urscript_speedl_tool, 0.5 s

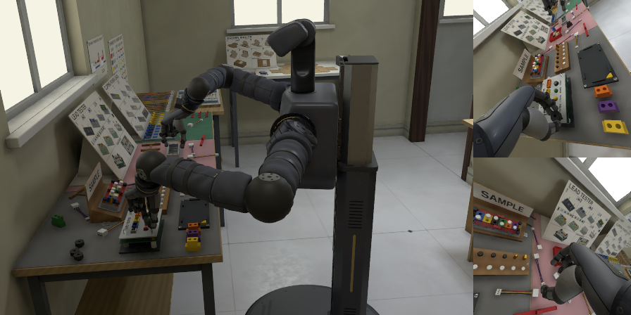R -234 496 1487, 0 100 0, -91 0 41, 29, tips 15 16 124, 15 78 125, 6 43 74, -10 40 66, -22 39 60. L -247 570 1075, 0 100 0, 49 1 -87, 17, tips 15 -30 124, 24 -63 125, 7 -62 125, -10 -43 56, -22 -42 51. Base. Camera 659, -1 35 94, 100 4 0

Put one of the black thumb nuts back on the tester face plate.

speedl(in_tool([0.000, 0.000, 0.000, 0.00, 0.00, 0.00]), a=5) # right
rq_move(177) # right
set_thumb([0.000, 0.000, 0.000]) # right
set_index([0.000, 0.000, 0.000]) # right
set_middle([0.000, 0.000, 0.000]) # right
set_ring([0.000, 0.000, 0.000]) # right
set_little([0.000, 0.000, 0.000]) # right
speedl(in_tool([-0.001, -0.002, 0.029, -0.02, 0.01, 0.00]), a=5) # left
rq_move(250) # left
set_thumb([0.000, 0.000, 0.000]) # left
set_index([0.000, 0.000, 0.000]) # left
set_middle([0.000, 0.000, 0.000]) # left
set_ring([0.000, 0.000, 0.000]) # left
set_little([0.000, 0.000, 0.000]) # left
set_base([0.000, 0.000, 0.000])
